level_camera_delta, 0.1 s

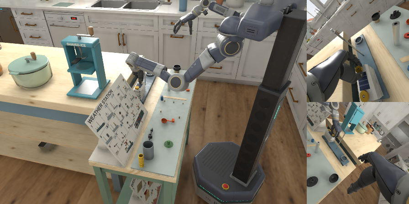R 197 587 1578, -17 98 -3, -97 -17 -20, 96, tips 15 -12 123, 21 106 124, 4 106 125, -13 107 122, -28 104 102. L -102 787 1267, 0 100 0, -10 0 -100, 17, tips 16 -30 124, 24 -61 125, 7 -62 125, -10 -43 56, -22 -42 51. Base. Camera 1705, -1 61 80, 100 2 0

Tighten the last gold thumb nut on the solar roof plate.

R500500500 L498499500500496500501t500502500i500498500m499498500r500500500l500500500 B500500500
